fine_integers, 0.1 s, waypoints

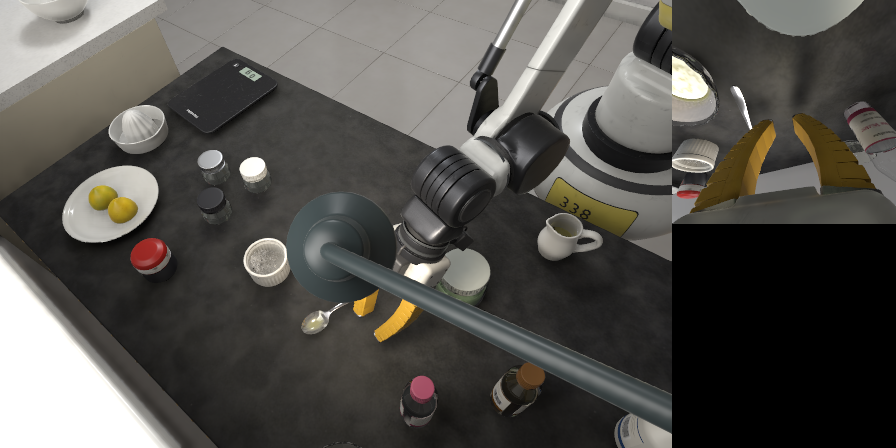R 590 -168 35, 45 -12 -89, 24 97 -2, 28. Camera 785 -10 666, -39 -41 -82, -63 77 -9
58996,-16820,3465,3188,26454,-992,2797

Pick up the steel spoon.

58976,-17430,3533,10976,24273,1149,2751
